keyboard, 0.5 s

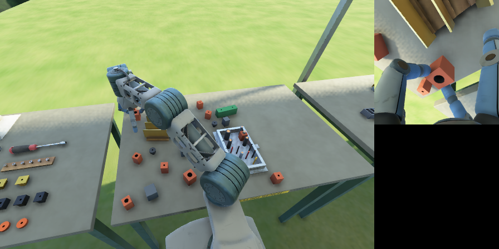R -267 570 652, -5 96 29, -99 0 -17, 34, tips 0 -27 156, 110 0 149, 0 26 156, -109 0 149. Base. Camera 652, 0 72 70, 100 0 0

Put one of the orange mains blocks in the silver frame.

> d101 r50 s37 k4 e21 j1 x15 index -1 0 -1 ring 8 0 4
